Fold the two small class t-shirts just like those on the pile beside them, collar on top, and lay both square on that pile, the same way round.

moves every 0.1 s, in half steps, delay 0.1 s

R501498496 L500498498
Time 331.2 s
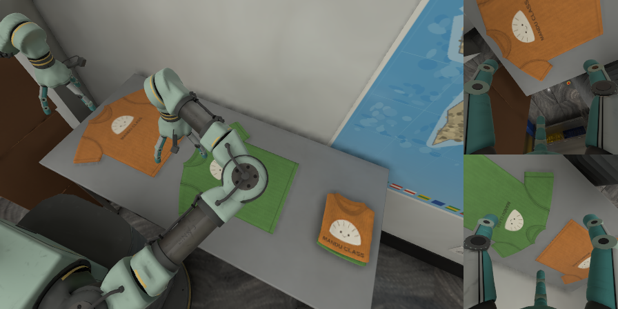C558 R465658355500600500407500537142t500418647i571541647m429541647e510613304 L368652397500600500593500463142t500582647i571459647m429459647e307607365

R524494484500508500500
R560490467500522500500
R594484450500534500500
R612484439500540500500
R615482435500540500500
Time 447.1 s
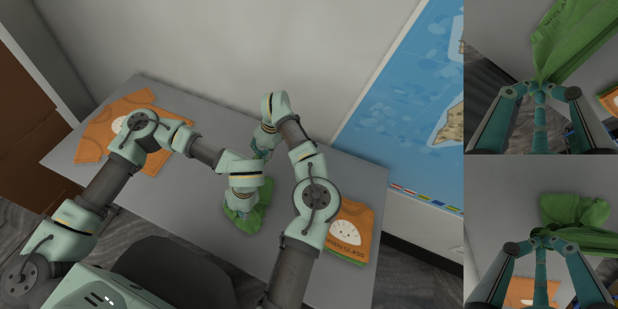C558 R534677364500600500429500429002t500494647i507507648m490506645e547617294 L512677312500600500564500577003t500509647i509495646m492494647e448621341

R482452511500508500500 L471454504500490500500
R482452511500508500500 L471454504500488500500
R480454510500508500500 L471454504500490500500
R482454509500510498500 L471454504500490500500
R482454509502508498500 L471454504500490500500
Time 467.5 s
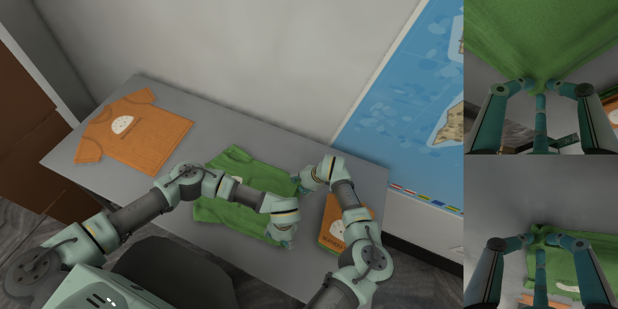C558 R575715352486596524423505437034t500474646i521512646m478512646e581646268 L551715300516598494552497585033t500525646i522488646m479488646e473655323

R498490498i502502501 L498492498
R498488498 L499488496t500499500
R502484498 L499484496t500499500
R502480498 L499482494
R503480496 L501480494
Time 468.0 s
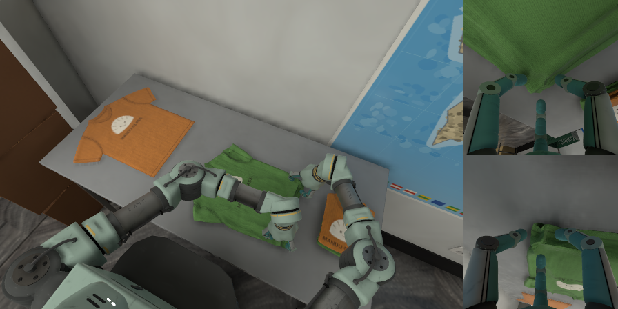C558 R576713352486596524423505437053t500466647i530517647m470517647e581645268 L551713300516598494552497585052t500534646i530483647m470483647e474653323

R503480496 L502480492
R502480498 L502480492
R502480498 L501480494
R502478498500502500500 L497476495
R497466495496512499500 L483460505500504500500
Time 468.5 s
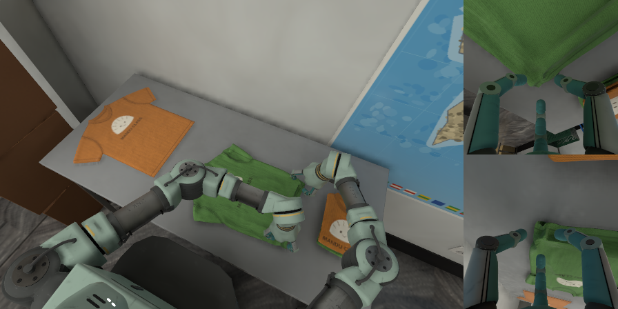C558 R577710352486596524422505437053t500466647i529517647m470517647e581643268 L552709299516599494552497585052t500534646i530483647m470483647e475651323

R494454491494522499500 L466442516502508502500
R487446481492528500500 L445438530504512503500
R483448472492530500500 L429446537503512505500
R480452465492532500500 L418460541503512505500
R477458461492532500500 L416468544503512505500
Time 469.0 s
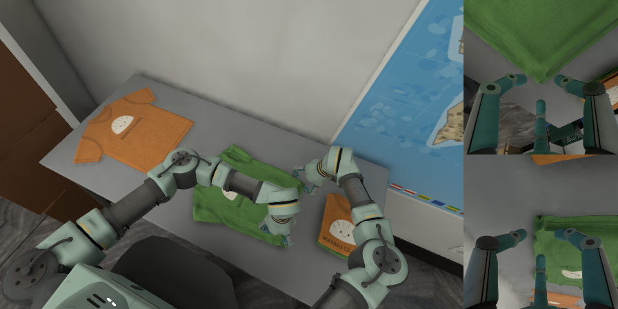C558 R576701350490597522414502448053t500466647i529517647m470517647e583637266 L545700302514599494557496582052t500534646i530483647m470483647e470644329

R476464456492532500500 L414476544501512504500
R475468452492532500500 L413480546501512504500
R473472450492532500500 L411484545501512504500e428490543
R471476449492532500500 L411484547503512505500e425492540
R471478449492530500500 L411486547503512505500e425492536
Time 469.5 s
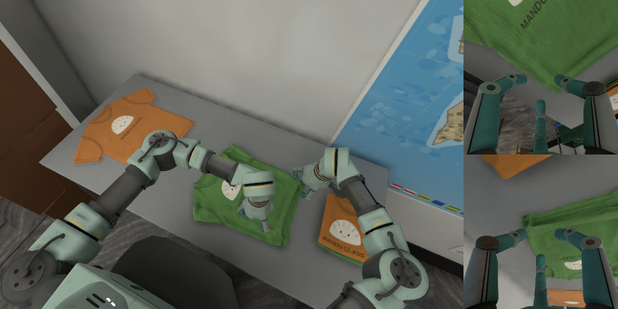C558 R572694341494598518405500470053t500466647i529517647m470517647e587632260 L527695312511599495564497577052t500534646i530483647m470483647e454639340

R471482449492530500500 L411490547503512505500e420488535
R471482449492532500500 L411492545503512505500
R471484449491532502500 L411492545503512505500
R471484449491532502500 L411492545503512505500
R472484447492532500500 L411492547503512505500
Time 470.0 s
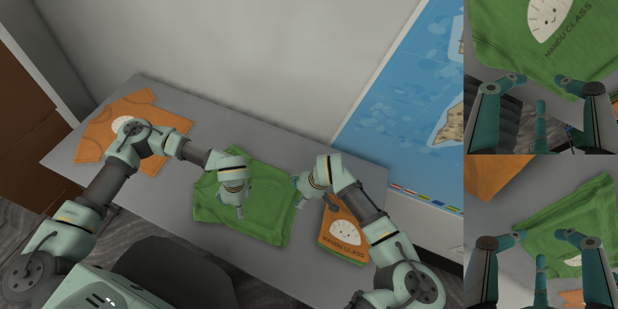C558 R566691330498599514400499493053t500466647i529517647m470517647e589629255 L508693322508600496570497571052t500534646i530483647m470483647e437636347

R470486447490532500500 L411494547503512505500
R472488447490532500500 L411496547503512505500
R469490449490530500500 L411496545503512505500
R472490447492530500500 L413498546503510505500
R472492447492532500500 L413498546503510505500
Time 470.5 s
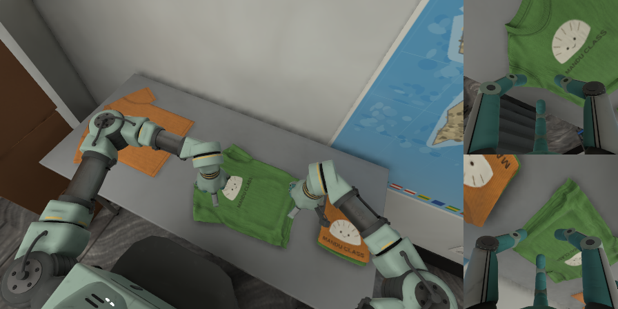C558 R561689319500600507401499517053t500466647i529517647m470517647e591627251 L489692332505600498576498565052t500534646i530483647m470483647e419633350

R472492447492532500500 L413500548501512504500
R472492447491532502500 L413498548501512504500
R473492450492530500500 L416500544503512505500
R481494463494522501500 L439498529
L469498514502504502500
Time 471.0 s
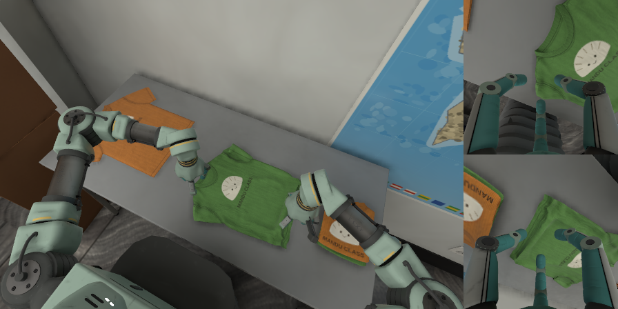C558 R555687308500600502408500539053t500466647i529517647m470517647e593627248 L471692342501600499581499558052t500534646i530483647m470483647e400630350

hold
hold
hold
hold
hold
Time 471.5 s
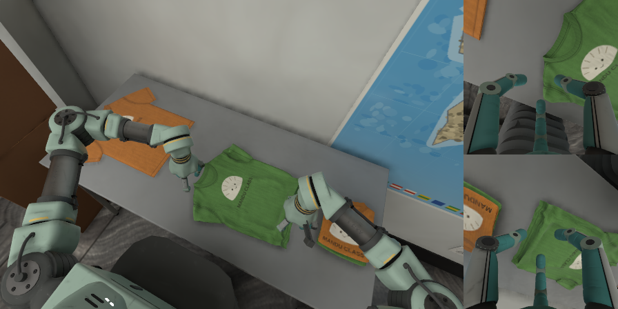C558 R554687306500600500410500544053t500466647i529517647m470517647e593627247 L467692344500600500582500557052t500534646i530483647m470483647e397630349

hold
R498496500
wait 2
R504522501500498500500 L503516496
R508546502500496500500 L507536495500498500500
R514566503 L511554494500496500500
R515568505500496500500 L514558493
R515568505502496500500 L514558493502496500500
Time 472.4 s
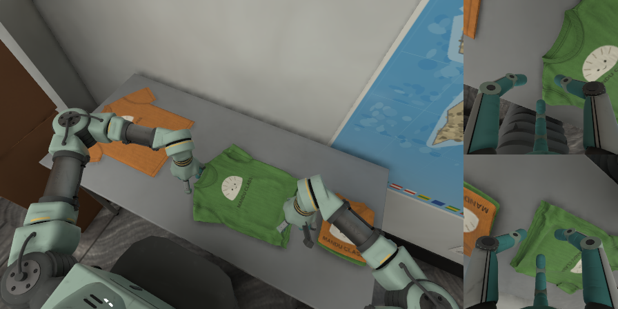C558 R555693306500600500409500542053t500466647i529517647m470517647e593631247 L468697344500600500582500557052t500534646i530483647m470483647e398633350

R513570505502496500500 L514558493502496500500
R514570503502496500500 L513556495500494500500
R513568505500496500500 L513556495
R513568505500494500500 L512556492500496500500
R513564505e494532509 L511554494
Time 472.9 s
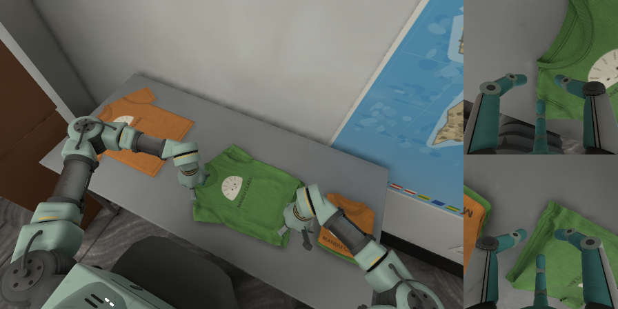C558 R559708308500600500408500539053t500466647i529517647m470517647e593640247 L472710343500600500580500560052t500534646i530483647m470483647e402641350

R508546502 L509536496
L505518497500498500500
L500502498
hold
hold
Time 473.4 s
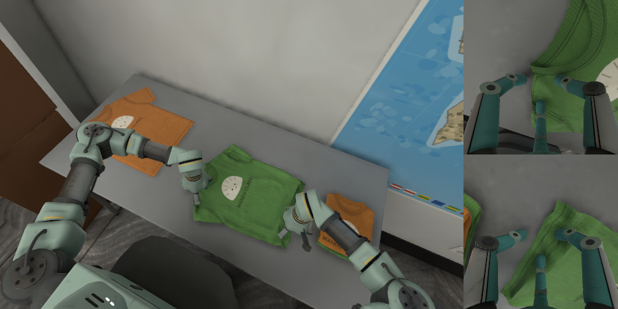C558 R560718309500600500407500538053t500466647i529517647m470517647e593644248 L474717342500600500579500561052t500534646i530483647m470483647e405646350

hold
R500500500 L498500498
R498502500 L498502498
R498506498 L498504498
R498506498
R498506498 L498502500
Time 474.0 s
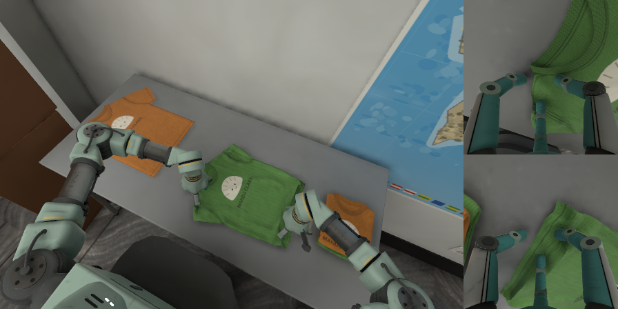C558 R560718309500600500407500538052t500466647i529517647m470517646e593644248 L473718342500600500579500561052t500534646i530483647m470483647e405647350

Rm501500500 L498502500
Ri501500500 L498504500
hold
hold
Rm500500501
hold
Lm501500501
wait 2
Rt500505500i497498500m504498500 Lt500496500i495503500m505502500
Lm505503500
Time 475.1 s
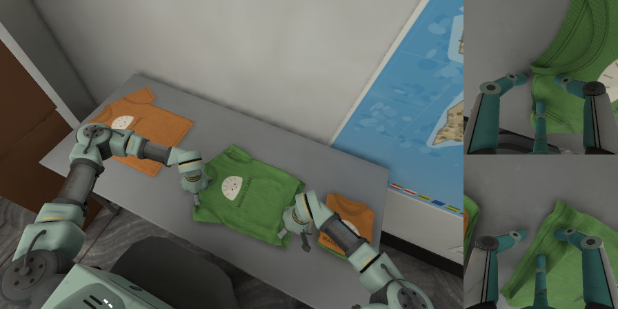C558 R560718309500600501407499538052t500466647i529517646m471517646e593644248 L473718342500600500579500561051t500534646i530483647m471483647e405647350

Rt500505500i496498500m504498500 Lt500496500
Rt500505500m504498500 L498502500502500500500t500496500i495503500m504503500
Rt500505500i497498500m503498500 Lt500496500i495503500m504502500
Rt500505500i497498501m503498501 Lt500496500m504502500
Rt500505500m503498501 Lt500496500i495503500m503502500
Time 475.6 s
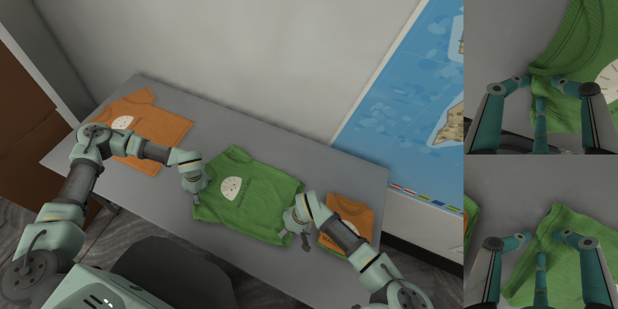C558 R560718309500600501407499538039t500475646i525514646m476514646e593644248 L474718342500600500579500561036t500527646i522487647m477487646e405647350

Rt500505500i497499501m503498501 L498504498t500496501i495503500m503502501
Rt500505500i496498500m504498500 Lt500496501i495503500m503502501
R500504498t500505500i496498500m504497500 Lt500495500i495503500m503502501
Rt500505500i496498500m504497500 L496504499t500494500i495503500m504503500
Rt500505500i496498500m503498500 L496504499t500494500i495503500m504503500
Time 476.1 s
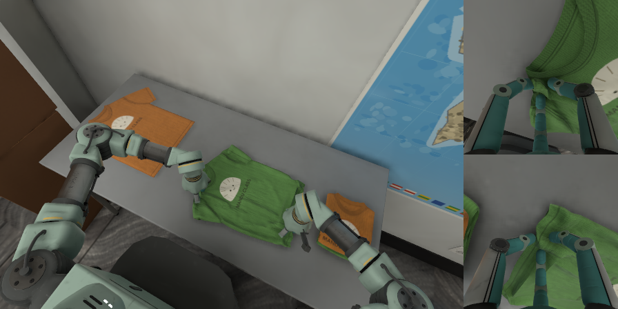C558 R560718309500600501407499538026t500482646i520512646m481511646e593644248 L474718342500600500579499561023t500521647i515491647m482489647e405647350

Rt500505500m503498500 Lt500495500i495503500m504502500
Rt500505500i497498501m503498501 Lt500495500i495503499m504502500
Rt500505500i497498501m503498501 Lt500495500i495503499m504502500
Rt500505500i497498501m503498501 Lt500495500i495503499m504502500
Rt500505500i496497500m504498500 Lt500495500i495503500m504502500
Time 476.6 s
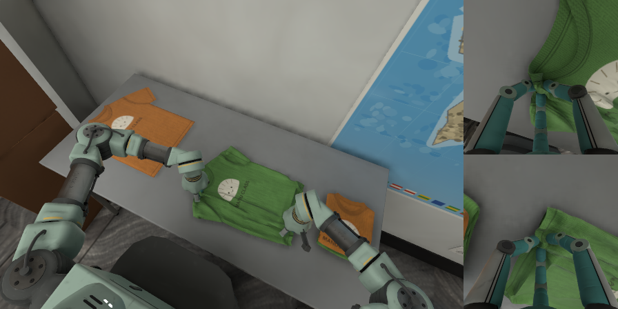C558 R560718309500600500407499538014t500490647i516509647m486508646e593644248 L474718342500600500579499561009t500513647i509495647m487493646e405647350

Rt500505500i496497500m504497500 Lt500497500i495503500m504502500
Rt500505500i496497500m504497500 L496504497t500500499i494504499m504502500
Rt500506499i496497500m504497500 Lt500500499i493505498m505503500
Rt500507499i496497500m504497500 L496504497i497502498
Rt500503499i497498500m500499500 Lt500493497i491505494m507503496
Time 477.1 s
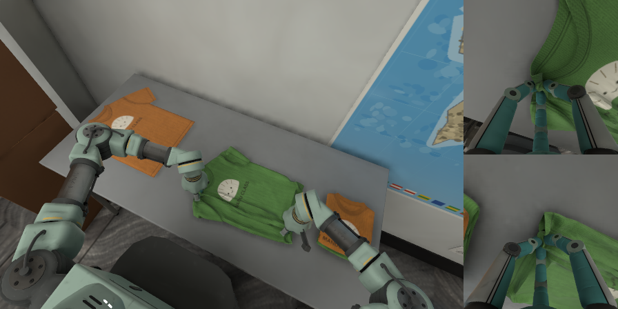C558 R560718309500600501407499538005t500494648i512507647m490506647e593644248 L473718342500600500579500561006t500514647i507496649m490495648e405647350

Rt500512493i488493493m512493493 L498504500t500484492i480511486m518509488
R501504496t500521487i477486484m523486484 Lt500476486i470516476m526514479
Rt500527482i470482476m530482476 Lt500475485i469518473m528515477
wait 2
R498504498
hold
L496504497
hold
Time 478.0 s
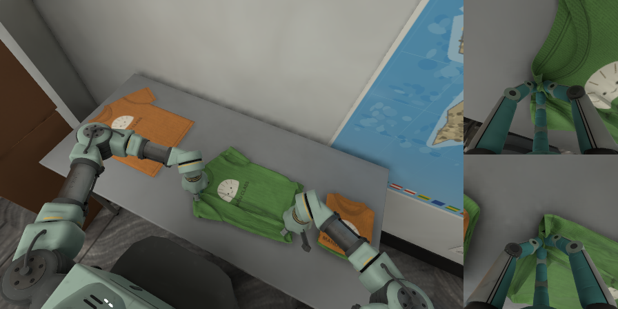C558 R560718309500600500407500538003t500496647i510507647m491507647e593644248 L474718342500600500579499561003t500511646i507496648m491495646e405647350

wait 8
R500502498
hold
R500504498
hold
hold
hold
hold
hold
R498502498
hold
R498504498
hold
hold
R499484496 L494482499
R497464495 L492462500
R495444493 L491444502
R493434493 L491436502
R493434493 L491434502
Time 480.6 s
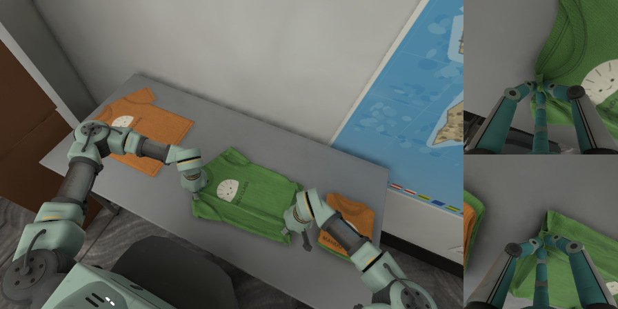C558 R560714308500600500407500538003t500496647i510507647m491507647e593642247 L473714343500600500579500561003t500511646i506496648m491495646e404644350

R495434493 L491434502
R495436495 L491436504498502500500
R493434494500502498500 L491434502
R488428489 L488428498500502500500
R483420484502502498500 L484422491502500500500
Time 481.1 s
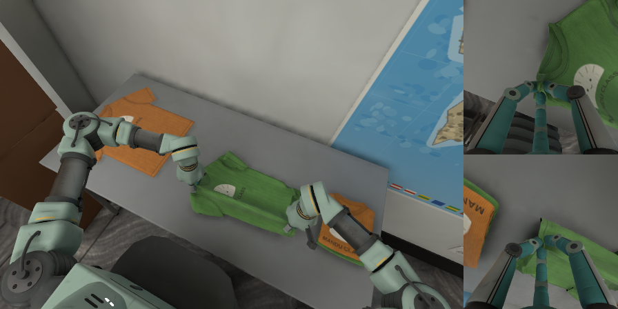C558 R559701307500600500407500538003t500496647i510508647m491507647e594635246 L471701343500600500579500561003t500511646i506496648m491495646e401635350

R480416480504502499500 L480416486504500499500
R480416480 L479414483504502499500
R478414479505502497500 L478414485504502499500
R480414480 L478416485504502499500
R478414479505502497500 L478416485504502499500
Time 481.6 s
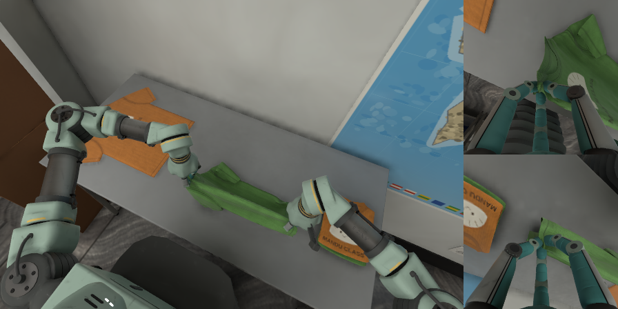C558 R556684304501600503408500539003t500496647i510508647m492507647e594626244 L468684341501600502580498560003t500511646i506496648m491495646e398625349

R480414480 L478416485504502499500
R478416479504500499500 L478414485504502499500
R480414480504500499500 L479414483504500499500
R478414479504502499500e489448494 L479414483504500499500
R478416479504502499500 L479416483505500497500
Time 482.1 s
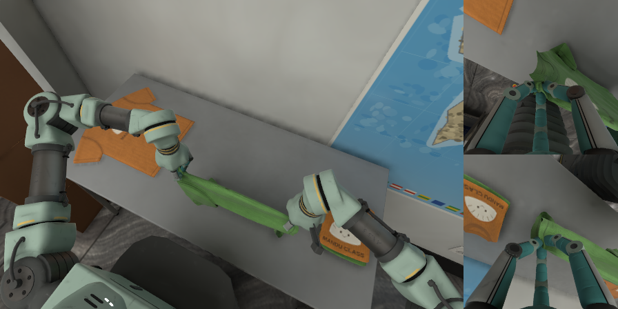C558 R551666300503600506408500540003t500496647i510508647m492507647e593616242 L464666339502600505581495559003t500511646i506496648m491495646e393613346

R475420473504502499500 L476420477504502499500
R472428466 L473428470504502499500
R469432459503500496500 L473432464
R470434457502502498500 L471434462502502498500
R470434457502502498500 L471432460502502498500
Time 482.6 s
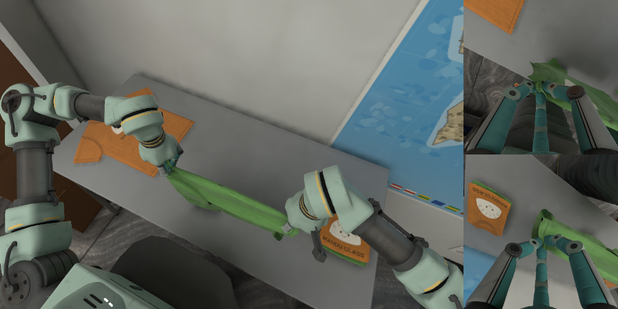C558 R546650294504600509409500541003t500496647i510508647m492507647e591606239 L459650334504600509581492558003t500511646i506496648m491495646e389603342

R470432457502502498500 L471432460502502498500
R468432457502500498500 L471434460504500499500
R468434455502500498500 L471434462
R470434457502502498500 L469434461502500498500
R471438460504502499500 L473436464502502498500
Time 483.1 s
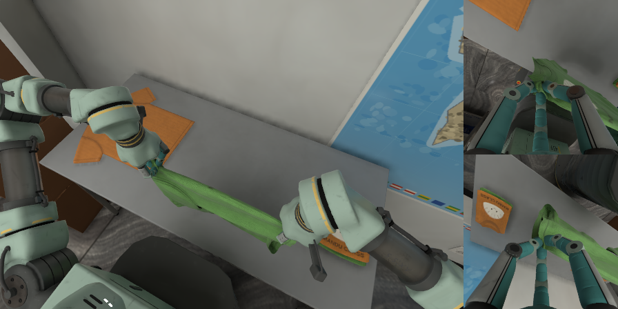C558 R540636285505599511409500542003t500496647i510508647m492507647e588598236 L453636326505599511581489557003t500512647i506496648m491495646e385595337

R480454469 L481454474
L489476485
hold
hold
hold
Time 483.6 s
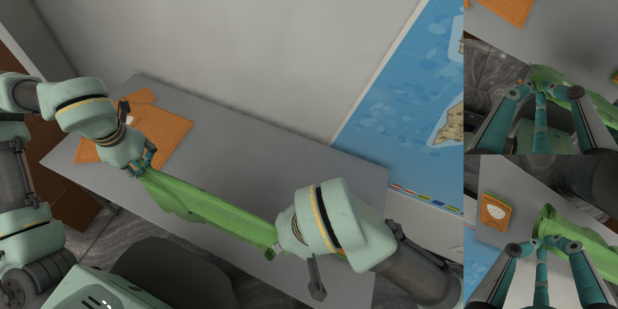C558 R536628280506599513409500542003t500496647i510508647m492507647e586593234 L450628321506599512582488556003t500512647i506496648m491495646e382590333

hold
hold
L499498496
L499498496
hold
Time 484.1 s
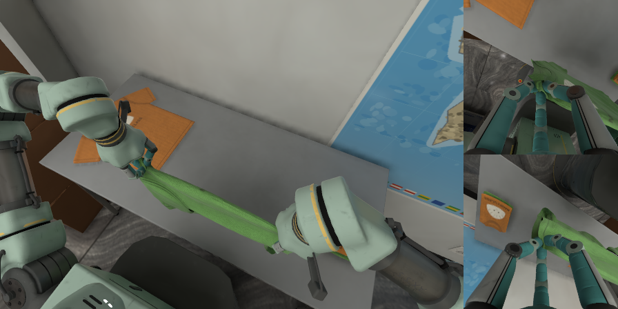C558 R536628280506599513409500542003t500496647i510508647m492507647e586593234 L450628321506599512582488556003t500512647i506496648m491495646e383590333

hold
hold
hold
hold
hold
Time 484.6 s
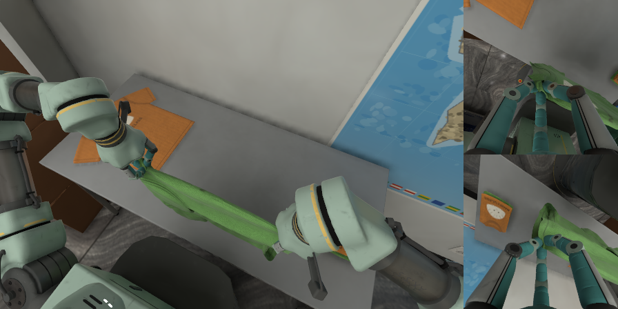C558 R536628280506599513409500542003t500496647i510508647m492507647e586593234 L450628321506599512582488556003t500512647i506496648m491495646e383590333

hold
hold
hold
hold
hold
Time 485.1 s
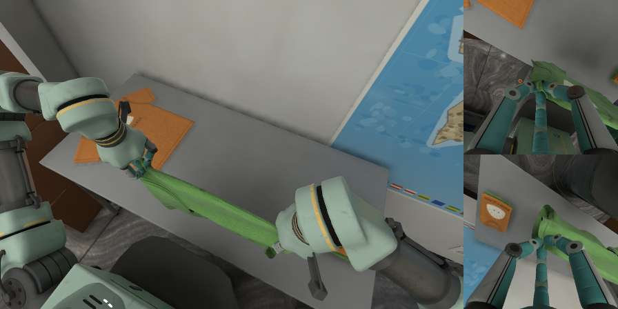C558 R536628280506599513409500542003t500496647i510508647m492507647e586593234 L450628321506599512582488556003t500512647i506496648m491495646e383590333

hold
hold
hold
hold
hold
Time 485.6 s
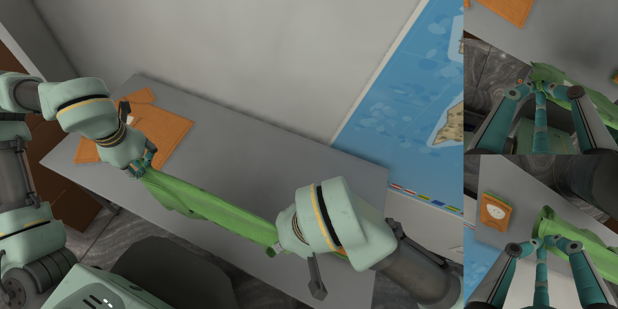C558 R536628280506599513409500542003t500496647i510508647m492507647e586593234 L450628321506599512582488556003t500512647i506496648m491495646e383590333

hold
hold
hold
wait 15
R499500496498500500500 L499500496
R495510485496500501500 L495510487495500503500
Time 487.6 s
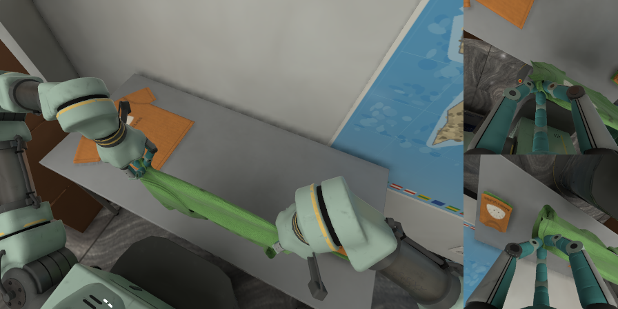C558 R536628280506599513409500542003t500496647i510508647m492507647e586593234 L450628321506599512582488556003t500512647i506496648m491495646e383590333

R491524476491500504500 L491524476493500505500
R488532467489500506500 L486534469489500506500
R490536469487500505500 L487538471489500506500
R500538492489500504500 L497540493489500504500
R512540521491500504500 L510542520491500504500
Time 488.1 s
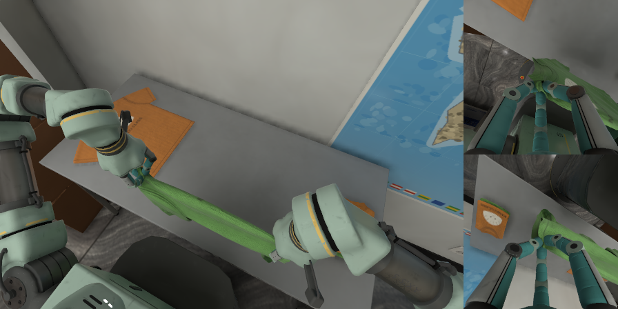C558 R535633276503600507409500542003t500496647i510508647m492507646e588596235 L448633317503600507582494557003t500511646i506496648m491495646e383593335

R522542545493500505500 L518542542
R524542554495500503500 L524542554495498503500
R524542554495500503500 L524540554496500501500
R523542549496500501500 L522542551495500503500
R523542547496500501500 L521542549496500501500
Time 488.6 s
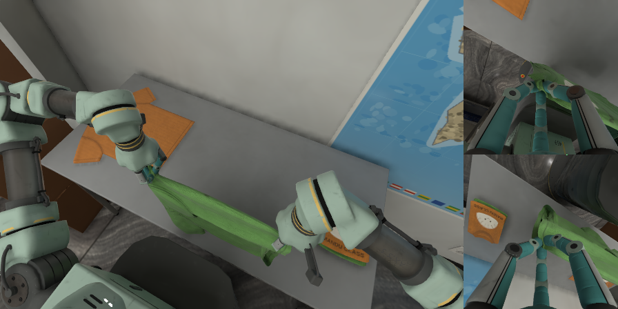C558 R539642283501600501409500542003t500496647i510508647m492507646e589602239 L452642324500600501582499558003t500511646i506496648m491495646e385600339

R522546545 L519546547498500502500
R522546545498500502500 L520546545498500502500
R520548543498500502500 L520548543498500502500
R520546543498500502500 L520548543
R520548543498500502500 L520546543498500502500
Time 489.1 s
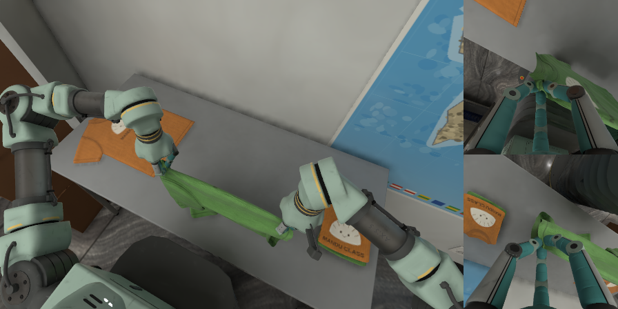C558 R543652294499600498409500542003t500496647i510508647m492507646e590608244 L456652334499600498582502557003t500511646i506496648m491495646e388606343

R520546543 L518546544
R520548543498500502500 L518546544498500502500
R520546543498500500500 L520548545498500502500
R520546543496500501500 L520546543
R520546543 L520546543498500502500
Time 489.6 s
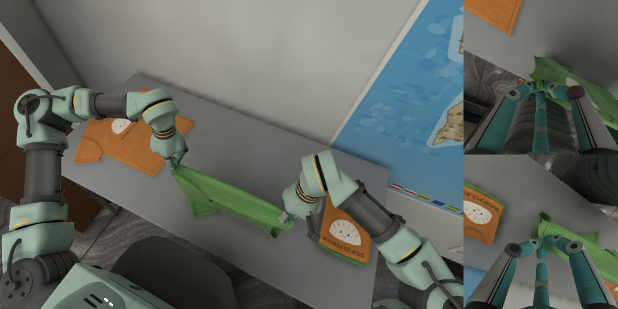C558 R548663303498600496409500542003t500496647i510508647m492507646e590613249 L460663344498600496582504557003t500511646i506496648m491495646e392611345

R520546543498500502500 L520546543498500500500
R520548543 L520548543496500501500
R520548543498500502500 L518548542
R520546543 L518546544498500502500
R520546543496500501500 L520546545498500502500
